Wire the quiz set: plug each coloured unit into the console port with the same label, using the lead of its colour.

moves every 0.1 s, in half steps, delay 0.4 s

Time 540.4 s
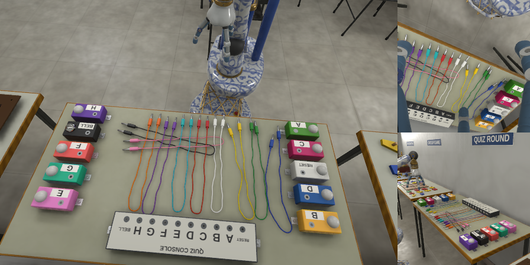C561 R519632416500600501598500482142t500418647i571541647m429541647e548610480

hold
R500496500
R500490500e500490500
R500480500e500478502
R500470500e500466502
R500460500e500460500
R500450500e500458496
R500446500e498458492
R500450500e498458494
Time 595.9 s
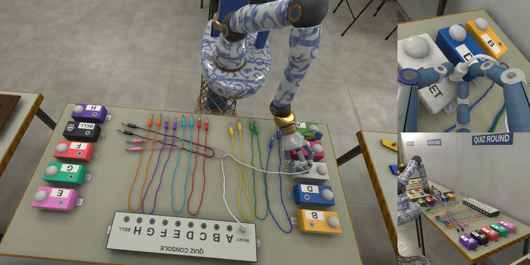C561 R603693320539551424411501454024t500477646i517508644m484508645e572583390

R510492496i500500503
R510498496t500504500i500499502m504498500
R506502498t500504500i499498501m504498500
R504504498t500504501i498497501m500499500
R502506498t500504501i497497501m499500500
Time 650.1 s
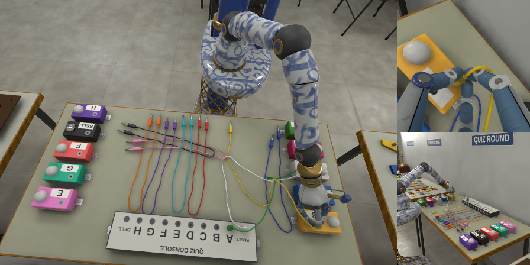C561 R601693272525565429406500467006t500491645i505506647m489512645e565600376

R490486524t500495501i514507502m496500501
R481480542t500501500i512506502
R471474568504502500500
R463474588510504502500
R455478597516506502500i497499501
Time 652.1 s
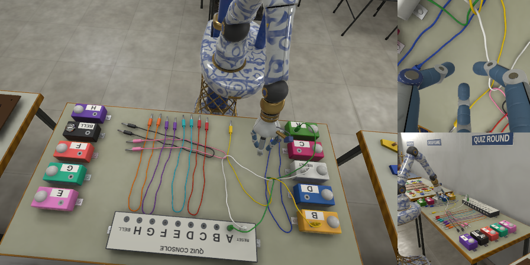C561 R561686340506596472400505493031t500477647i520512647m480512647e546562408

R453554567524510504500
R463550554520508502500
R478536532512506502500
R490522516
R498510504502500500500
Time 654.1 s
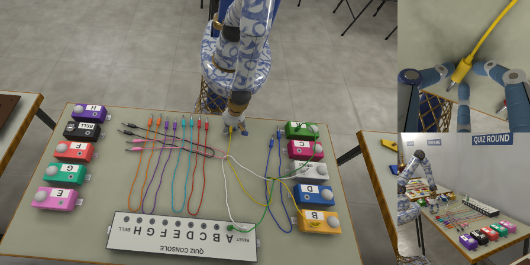C561 R539710375501600507400500510030t500477647i520512647m480512647e538570396

Rt500516491i480488488m520488486
Ri482489489m518488488
hold
Rm516489490
Ri485489490m515489490
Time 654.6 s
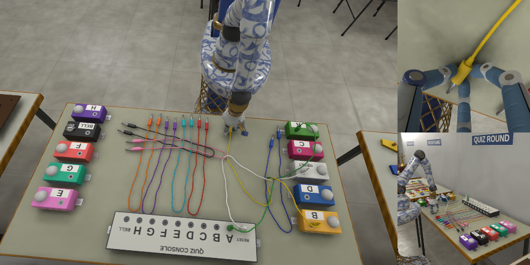C561 R539711374501600506400500510017t500482646i514509645m487508645e538570395

hold
R498500500
R498488502
R500472500500500502500t500516492i485488491m515488491
R500442498
R500418496498500502500
R496402484494500502500m514487490
R492398468490500502500
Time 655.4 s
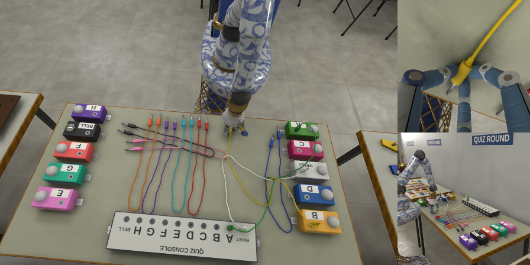C561 R539710375501600507400500510015t500483646i513508645m488508645e538570396

R491402450486500504500
R487408440482500504500i486488490
R487414434480500506500
R485418428476502506500
R483426420474502508500
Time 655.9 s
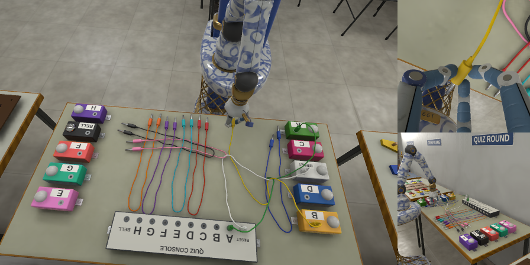C561 R538689371499600502401499510015t500482646i512508645m488507645e539558415

R481440414472500508500
R481462408470498508500i487487490m514487490
R481480404468498510500
R479492400466498510500
R479500398466498508500
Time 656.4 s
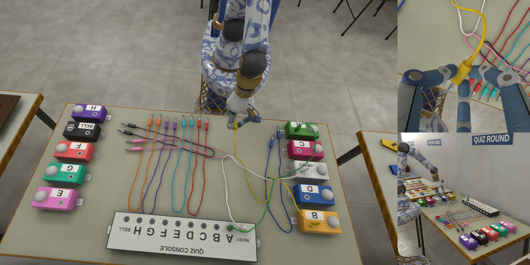C561 R534667352494598483401496511015t500482646i512508645m488507645e540554427

R477502398466496506500i483490489m518490488
R477504398466494506500
R477504400466492504500
R475502400464492502500m516489489
R473502400464492500500
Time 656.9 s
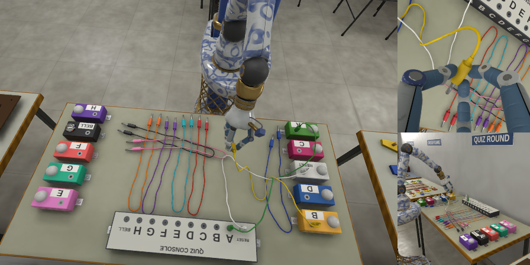C561 R529662326488589456401492511015t500482646i513507645m488507645e540557419

R475506400464490498500
R475514400464490496500e463550434
R475522406464490496500m515488490e467558430
R483534424464488496500e473562432
R487542444464490496500e475564438
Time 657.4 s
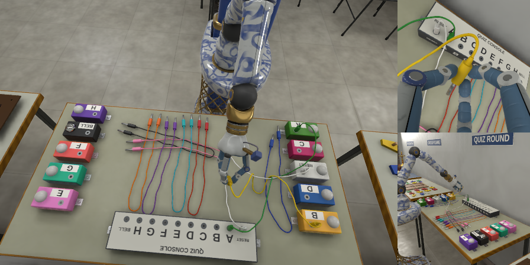C561 R523662298490572431400493507015t500482646i512508645m489508644e538564404

R490550466464490496500m516489489e479566444
R496552484464492498500e483566448
R498552496464494498500e485568452
R496552498466496500500
R496548498474496500500
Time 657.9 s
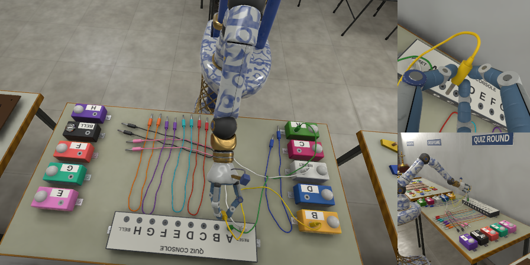C561 R518668275500548412400498499015t500482646i512508645m489508645e529579387

R500542498480498500500
R500530500488500500500
R500518500494500500500
R500508500
hold
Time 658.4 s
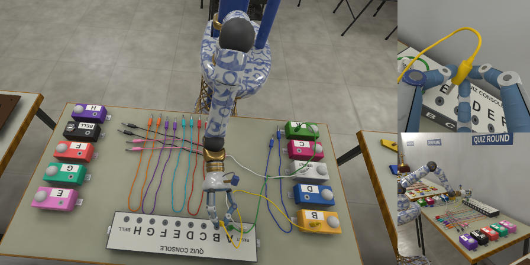C561 R518680272506521402400499494015t500482646i512508645m489508645e525596375

hold
hold
R498506500
R498512498
R496522498502500498500
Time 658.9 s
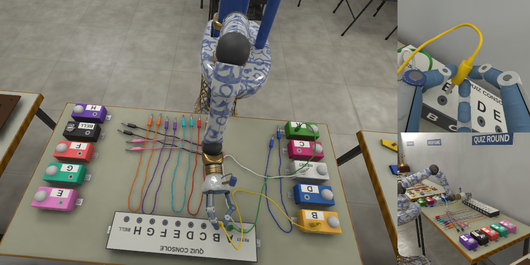C561 R518684272506516401400498494015t500482646i512508645m489508645e524602372

R496528498
R498526498
R500522500
R500514500
R500514500
R500510500
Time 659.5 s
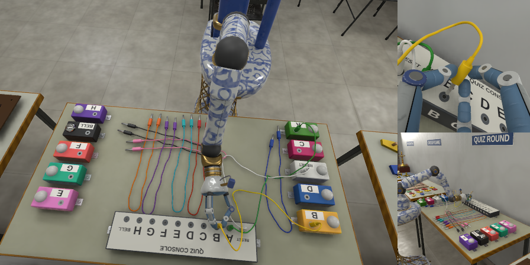C561 R517688272506516402400499494015t500482646i512508645m489508645e523606371

R500508500
hold
hold
hold
R500498504502500500500t500522488i477486483m523485482
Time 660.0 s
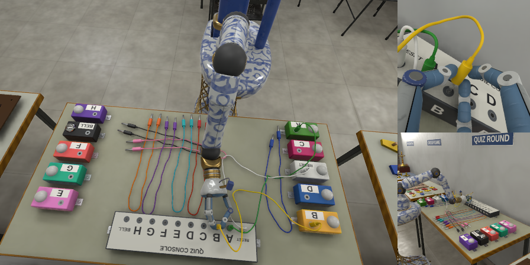C561 R517693271506516402400499494014t500482646i512508645m489508645e523609369

R500498506506500500500t500523487i476485482m525484481
R500498508514500500500t500524486i476484481m525484480
R500500508522500500500i477484482m523484481
R500502504528500500500t500525486i483484486m518484484
R500506502532500502500e514462514
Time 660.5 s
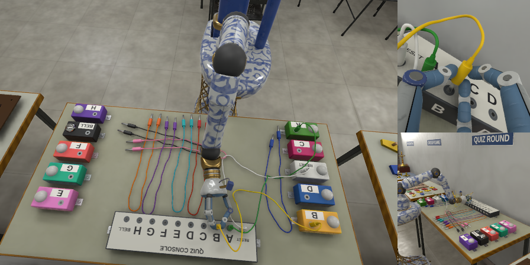C561 R517693272506517402400499494014t500483646i511508644m489508644e523609369

R500508500530500502500
R500512502524500502500
R498512502516500500500
R500510502
R500508504504500500500
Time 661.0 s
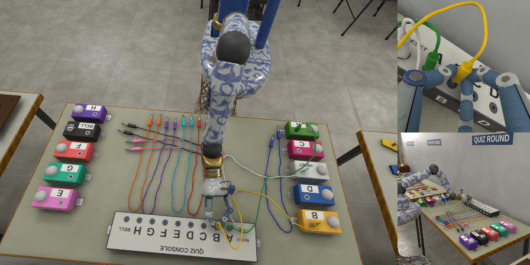C561 R517694273506538408400500494008t500483646i508507642m497508642e524602372

Rt500526485i483484486
hold
hold
R500500500500500500500
hold
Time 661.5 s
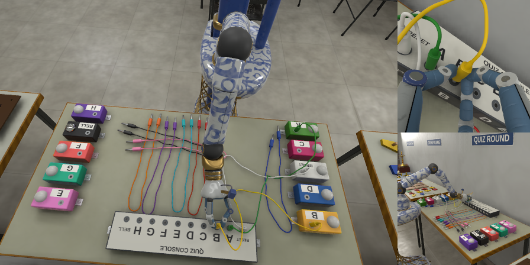C561 R517696273506546411400500494008t500482646i508507643m497507642e525599373

Ri484483487
hold
R500500500500500500500
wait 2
Ri484483487m516484484
Rt500526484i486482486m515485484
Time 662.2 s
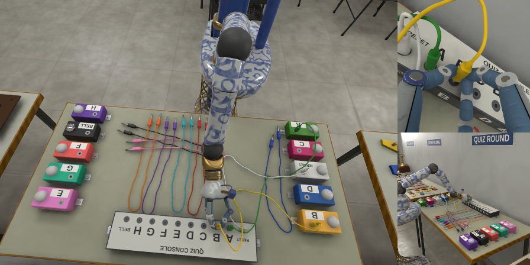C561 R517696272506545411400500494008t500482646i508507643m497507642e525600373

R500502502t500514493i493491494m507492493
R498504504504500502500t500500501i502500500m498500500
R498506506t500499500i503500500m497501500
Rt500499499i503500500m496501500
Rt500499499i502500500
Rt500498499i501501500m497502500
Rt500497500i501501500m498502501
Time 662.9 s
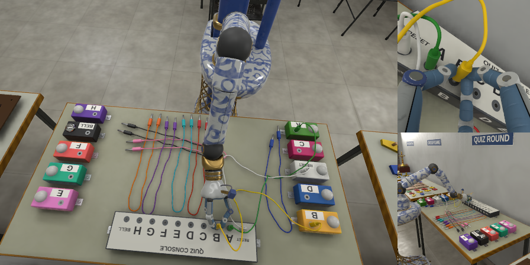C561 R517696273505546411400500494011t500481647i510508643m496507642e525600373

Rt500498500i501501500
Rt500499500i502501501m496502502
R500498500t500501500i504501501m492502502
R498490500502500500500i503501501m493502502
R498482500508500500500i502501501m493501502
R500470498514500500500m495501502
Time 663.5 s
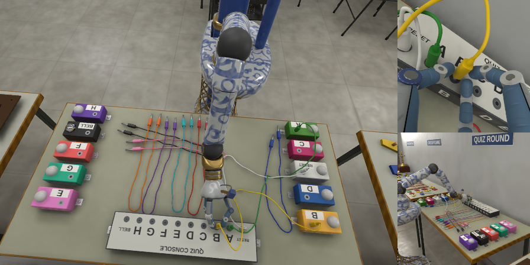C561 R517697273505547412400500494019t500477646i513509644m492510643e525600373

R502460498524500500500i501501501m498500501
R500458498528500502500i501501501m499500501
R500464498526500502500i502501501m498500501
R502478496518500500500t500504500i499498501m501497501
R504490494510500500500i498498501m502497501
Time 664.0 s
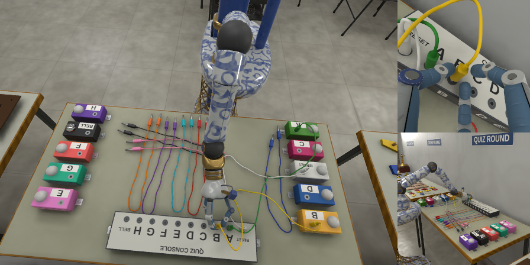C561 R517692273505553415400500494025t500478646i516510645m484511645e524596375

R506498494t500504501
R506502496t500504500i496498500m504498500
R502504498t500504500i496497500m505497500
R500504498t500505500i496497500m501500500
R502506498t500504500i496497500
